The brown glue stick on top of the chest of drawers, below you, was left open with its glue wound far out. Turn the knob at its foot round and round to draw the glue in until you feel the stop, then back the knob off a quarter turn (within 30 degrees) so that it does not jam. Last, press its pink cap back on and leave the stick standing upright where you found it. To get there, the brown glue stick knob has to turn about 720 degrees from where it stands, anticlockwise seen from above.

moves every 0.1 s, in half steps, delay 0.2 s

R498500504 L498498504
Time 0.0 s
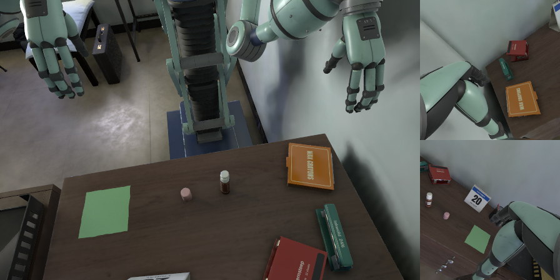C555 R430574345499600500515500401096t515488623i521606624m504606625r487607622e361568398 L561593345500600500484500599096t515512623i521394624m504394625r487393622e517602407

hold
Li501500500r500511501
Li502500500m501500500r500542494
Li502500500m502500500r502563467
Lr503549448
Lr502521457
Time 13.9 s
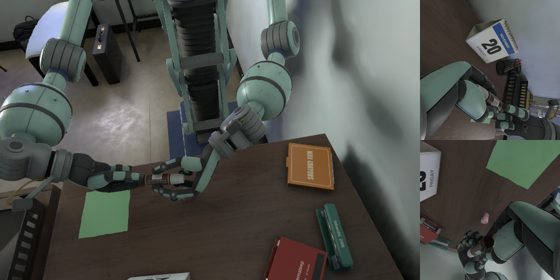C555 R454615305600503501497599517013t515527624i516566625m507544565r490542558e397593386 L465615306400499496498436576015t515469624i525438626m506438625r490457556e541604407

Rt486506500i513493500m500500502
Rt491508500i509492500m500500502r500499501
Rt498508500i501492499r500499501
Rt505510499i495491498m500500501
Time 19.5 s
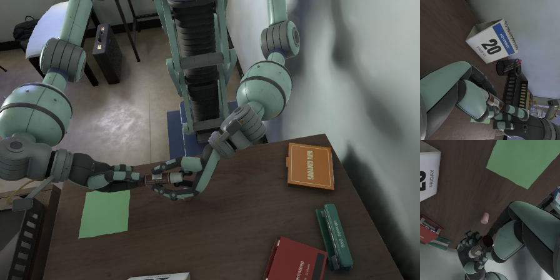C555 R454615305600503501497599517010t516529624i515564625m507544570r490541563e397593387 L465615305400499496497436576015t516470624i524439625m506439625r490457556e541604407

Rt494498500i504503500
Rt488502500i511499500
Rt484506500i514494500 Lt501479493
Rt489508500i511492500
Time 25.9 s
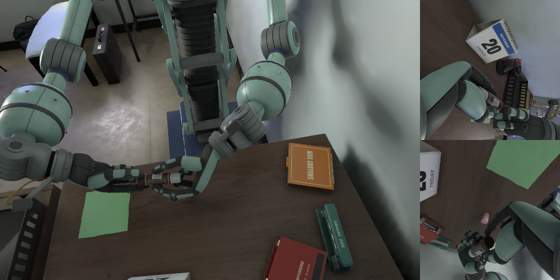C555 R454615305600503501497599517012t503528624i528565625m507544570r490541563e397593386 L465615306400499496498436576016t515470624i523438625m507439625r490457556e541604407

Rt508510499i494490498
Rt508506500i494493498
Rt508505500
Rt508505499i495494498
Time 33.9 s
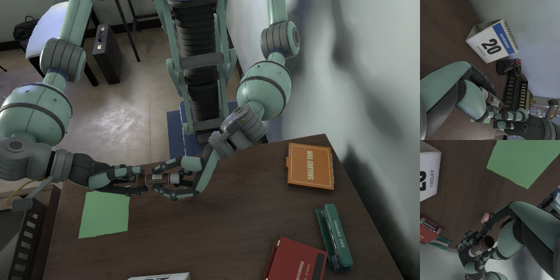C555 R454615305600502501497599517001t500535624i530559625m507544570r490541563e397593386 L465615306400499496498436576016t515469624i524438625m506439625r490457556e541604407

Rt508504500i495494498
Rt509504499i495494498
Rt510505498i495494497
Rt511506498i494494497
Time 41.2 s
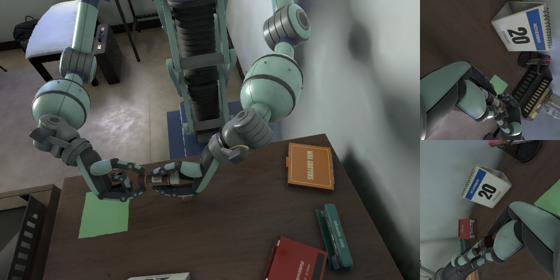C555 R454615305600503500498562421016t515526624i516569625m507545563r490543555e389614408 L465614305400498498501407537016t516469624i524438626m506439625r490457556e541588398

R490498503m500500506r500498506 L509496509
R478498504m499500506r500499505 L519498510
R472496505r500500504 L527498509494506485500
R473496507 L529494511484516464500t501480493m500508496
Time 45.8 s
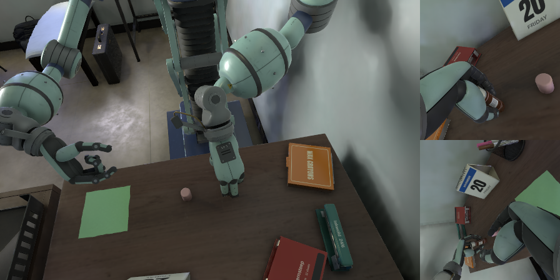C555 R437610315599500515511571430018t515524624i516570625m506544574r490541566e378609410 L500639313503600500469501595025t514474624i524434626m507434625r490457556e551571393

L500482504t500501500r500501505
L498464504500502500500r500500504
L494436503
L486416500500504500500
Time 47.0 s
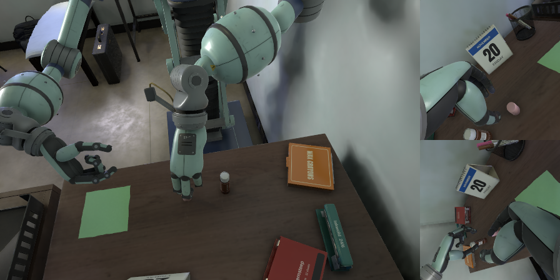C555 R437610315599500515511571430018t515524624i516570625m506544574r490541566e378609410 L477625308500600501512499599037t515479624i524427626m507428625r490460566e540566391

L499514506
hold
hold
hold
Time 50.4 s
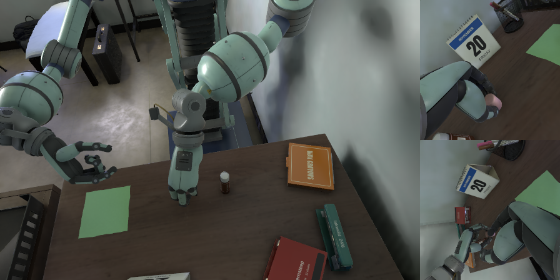C555 R437609315599500515511571430018t515524624i516570625m506544574r490541566e378609410 L477633309502600498512501599016t515469624i524437626m506438625r490458556e540568391

L520456516490476481500
L522464516490474479500e474500501
L526470515488474479500e476516503
L528478517488476481500e474524501
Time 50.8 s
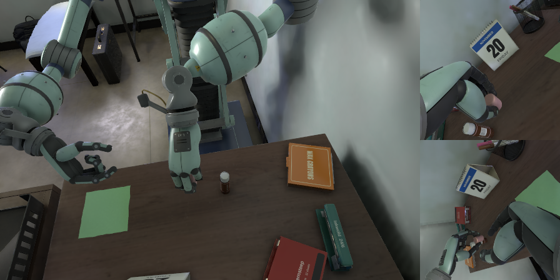C555 R437610315599500515511571430018t515524624i516570625m506544574r490541566e378609410 L481623311515599492496509600016t515469624i524437626m506438625r490458556e539563390

L530484515490476481500e472520501
L528492513490476481500
L525498511490476481500
L525502509492482485500e472526505
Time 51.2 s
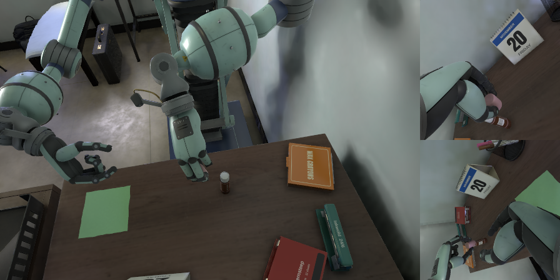C555 R437610315599500515511571430018t515524624i516570625m506544574r490541566e378609410 L488618313531594488479519596016t515469624i524437626m506438625r490458556e536566390

L527508507495490491500e487534506
L525514505498494496500e494522505
L518510502e494514503
L510506503e496506502
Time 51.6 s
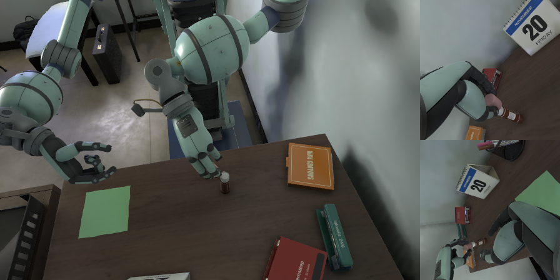C555 R437609315599500515511571430018t515524624i516570625m506544574r490541566e378609410 L494620314541591487470526592016t515469624i524437626m506438625r490458556e536570391

Le490506501
hold
hold
hold
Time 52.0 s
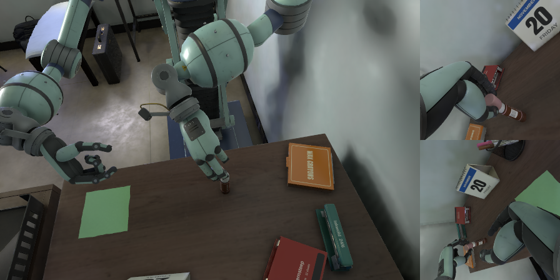C555 R437610315599500515511571430018t515524624i516570625m506544574r490541566e378609410 L496621314541591488469526592016t515469624i524437626m506438625r490458556e537570391

L502498502
L506500499502500502500
L510500501
L508500503
L506498503
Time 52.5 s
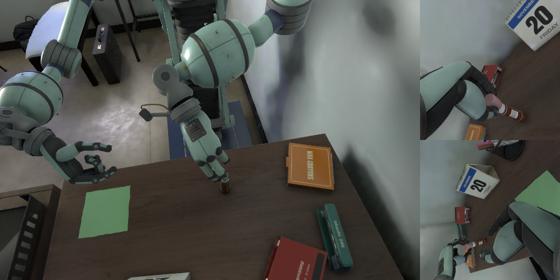C555 R437610315599500515511571430018t515524624i516570625m506544574r490541566e378609410 L497622313540591489469525592016t515469624i524437626m506438625r490458556e538570391

L506498501
L506498501501500506500
L510498503504500518500
L514498502505500530500
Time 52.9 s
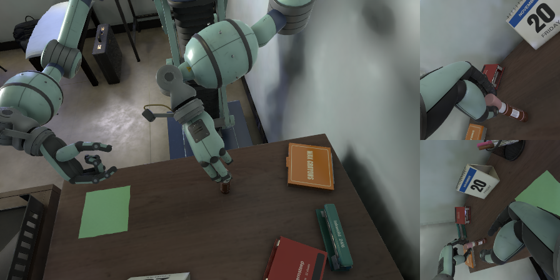C555 R437610315599500515511571430018t515524624i516570625m506544574r490541566e378609410 L498622313538592489469524592016t515469624i524437626m506438625r490458556e539570391

L514498502506500536500
L514498500506500536500
L512498501506500534500
R498498504 L508498501505500530500e525510509
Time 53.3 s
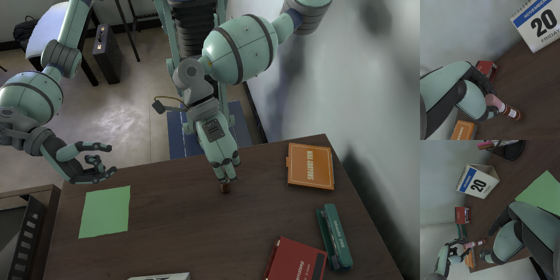C555 R437609315599500515511571430018t515524624i516570625m506544574r490541566e378609410 L500622313515599493465512593016t515469624i524437626m506438625r490458556e550572393

L504500504504500522500e510504503
L500500504501500512500
L498502504
L498504504
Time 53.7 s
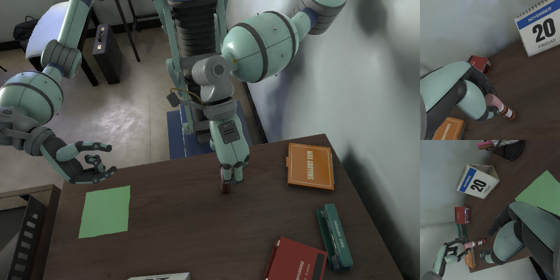C555 R437609315599500515511571430018t515524624i516570625m506544574r490541566e378609410 L501622313498600496463503593016t515469624i524437626m506438625r490458556e556574395

L498506504
L498508504
L500508504
L500508504t503480493i497513495m500508497r500499499
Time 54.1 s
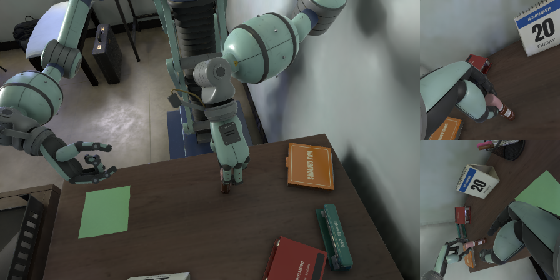C555 R437609315599500515511571430018t515524624i516570625m506544574r490541566e378609410 L501624313498600496463503593016t515469624i524437626m506438625r490458556e555575395

L500508504
L498506504
L498506504
hold
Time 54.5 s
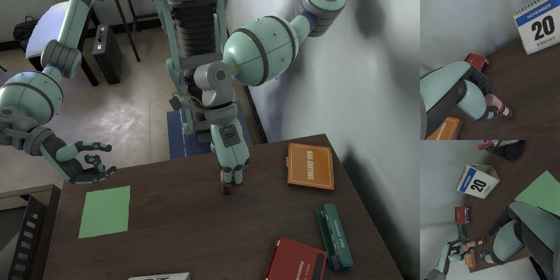C555 R437609315599500515511571430018t515524624i516570625m506544574r490541566e378609410 L501625313498600495463504593016t515469624i523437625m506438625r490457555e555575395

hold
R500498504 L500498504
hold
hold
hold
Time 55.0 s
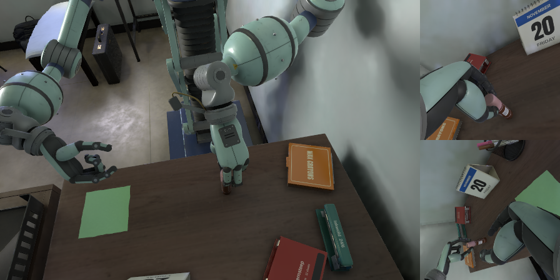C555 R437609315599500515511571430018t515524624i516570625m506544574r490541566e378609410 L501625313498600496463503593017t515469624i523437625m506438625r490457555e555575395

hold
hold
L500500504500502500500t501490497i499507498m500504498
L500500504500504500500t499500500i500501500m500501500
L500500504500506500500t500501500i500499500m500499500
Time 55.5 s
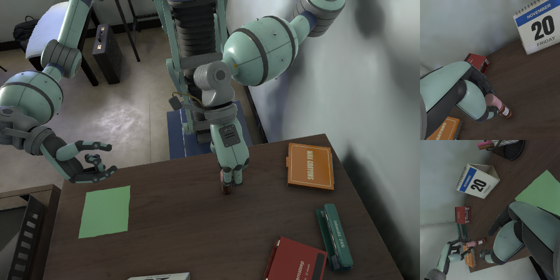C555 R437609315599500515511571430018t515524624i516570625m506544574r490541566e378609410 L501625313498600496464503593017t515470624i523437625m506438625r490457555e555575395

hold
L498500504500504500500i500499500m500499500
L498500504500506500500t500501500i500499500m500498500
Lt500504500i500495500m500494500r500500501
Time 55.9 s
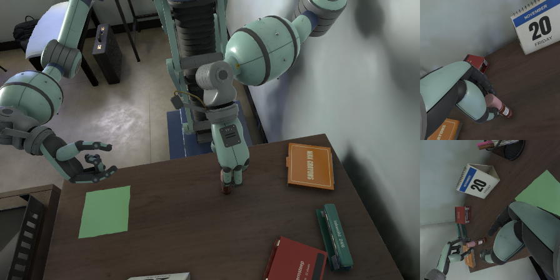C555 R437609315599500515511571430018t515524624i516570625m506544574r490541566e378609410 L501625313498600496467503594021t515472624i524436625m506437625r490457555e556575396

L500498502500504500500t500507500i500492500m500492500r500502505
L500496502500504500500t500504500i500495500m500495500r500501505
L500496504500504500500r500501505
L500490504r500501505
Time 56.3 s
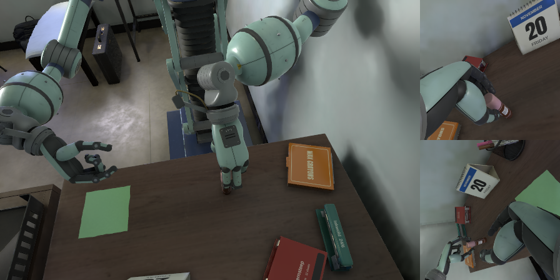C555 R437609315599500515511571430018t515524624i516570625m506544574r490541566e378609410 L501626313498600496470503595033t515477624i524429626m506429625r490458559e557575396

L500484504r500501505
L499472506500498500500
L497464510502496500500
L492468517504492498500
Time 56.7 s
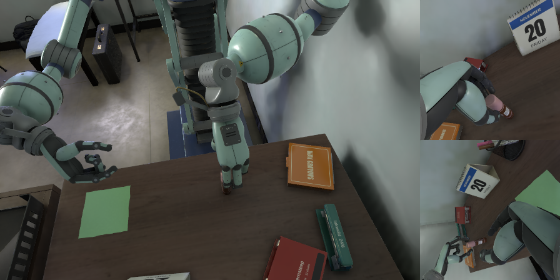C555 R437609315599500515511571430018t515524624i516570625m506544574r490541566e378609410 L501623313498600496471503596033t514477624i524429626m506429625r490459565e558574396

L489482525506490497500
L491494523506492497500
L494498515504494498500
L497500508502496500500
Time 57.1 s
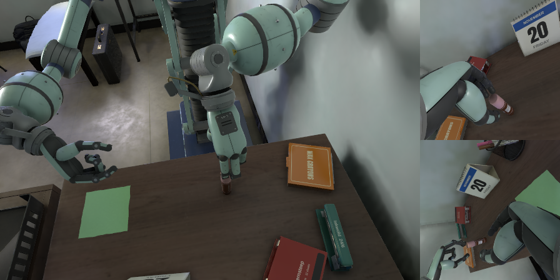C555 R437609315599500515511571430018t515524624i516570625m506544574r490541566e378609410 L499618317500600500465500594033t514477624i524429626m506429625r490459566e556572395

hold
hold
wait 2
L502502504
L502506502
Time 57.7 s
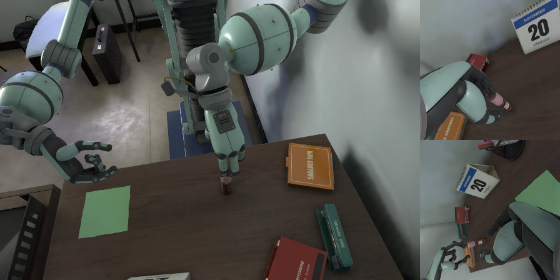C555 R437609315599500515511571430018t515524624i516570625m506544574r490541566e378609410 L499619317500600500464499593033t514477624i524429626m506429625r490459566e555573394

L500510502498500498500
L500514504
L501520506
L501526506
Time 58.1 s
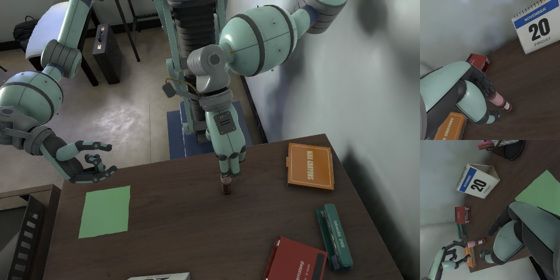C555 R437609315599500515511571430018t515524624i516570625m506544574r490541566e378609410 L499620317500600499464501593033t514477624i524430625m506429625r490459566e555573395

L501530506m500499501
L501536506
L501542508
L501546508m500497502
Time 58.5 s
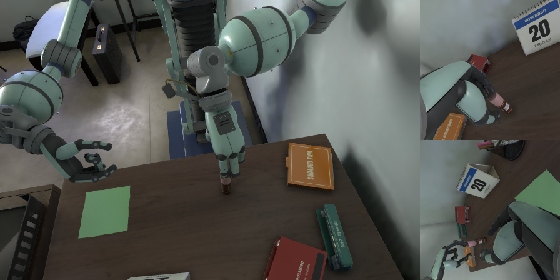C555 R437609316599500515511570430018t515524624i516570625m506544574r490541566e378609410 L499620317500600496464503593032t514477624i523431625m506431624r490459566e555574395

L503548508i501497501e482512498
Li501496502m501496503
L501546508512500501500
Lm501495504
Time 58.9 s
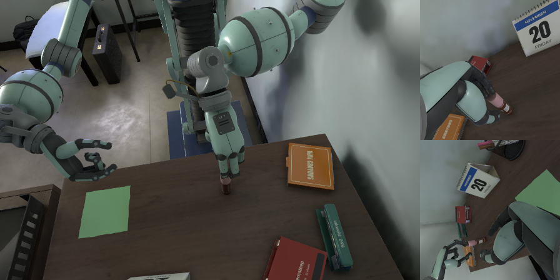C555 R437609316599500515511570430018t515524624i516570625m506544574r490541566e378609410 L499620316501600495463505593031t514477624i523431624m506431624r490459566e555573395

Li501495503m501494504
L501544510
L501534510i501495502m500494504
L503520508i500495501
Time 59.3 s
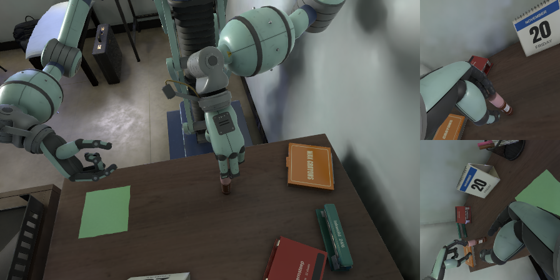C555 R437609316599500515511570430018t515524624i516570625m506544574r490541566e378609410 L499620316501600495463505593032t514477624i524431625m507430625r490459566e555573395

L501494506
L499468508
L493442509i500501499
L487428514i500503499m500502498
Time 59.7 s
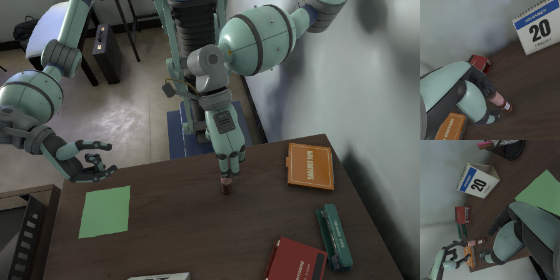C555 R437610315599500515511571430018t515524624i516570625m506544574r490541566e378609410 L499619317501600499463501593036t514477624i524426627m506426628r490459566e555572394

L476432523i500503499m500504497
L469444526e475472489
L467462526
L468476524
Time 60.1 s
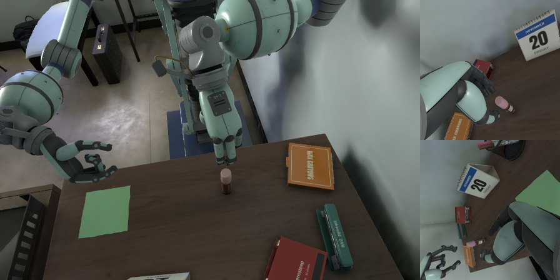C555 R437609316599500515511570430018t515524624i516570625m506544574r490541566e378609410 L496605320500600500463500593034t514477624i524429626m506428626r490459566e554565392

L476488521
R500498504 L486492516
hold
hold
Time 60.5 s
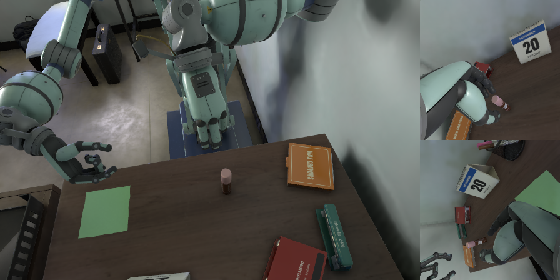C555 R437609315599500515511571430018t515524624i516570625m506544574r490541566e378609410 L490600324500600500463500593033t514477624i524429625m506429625r490459566e551564392

hold
hold
L498498504
L499500506
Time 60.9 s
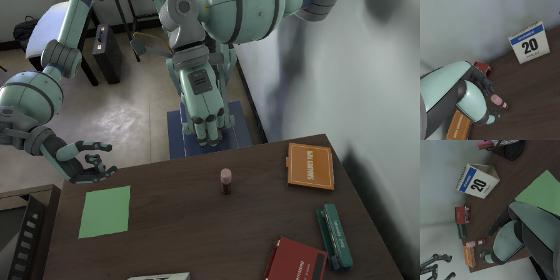C555 R437609315599500515511571430018t515524624i516570625m506544574r490541566e378609410 L489600324500600500463500593033t514477624i524429625m506429625r490459566e551564392

hold
hold
hold
hold
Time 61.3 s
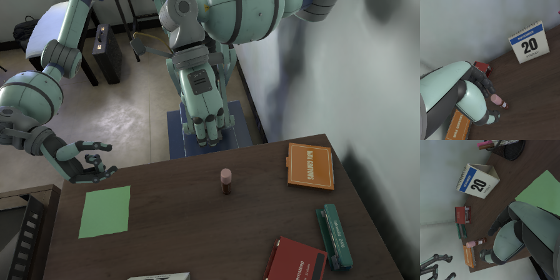C555 R437609315599500515511571430018t515524624i516570625m506544574r490541566e378609410 L489600325500600500463500593033t514477624i524429625m506429625r490459566e551564392

hold
hold
hold
hold
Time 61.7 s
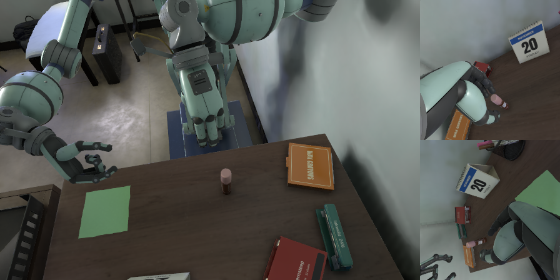C555 R437609315599500515511571430018t515524624i516570625m506544574r490541566e378609410 L489600325500600500463500593033t514477624i524429625m506429625r490459566e551564392

hold
hold
hold
hold
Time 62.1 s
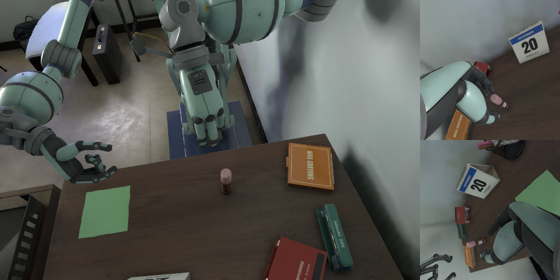C555 R437609315599500515511571430018t515524624i516570625m506544574r490541566e378609410 L489600325500600500463500593033t514477624i524429625m506429625r490459566e551564392

done
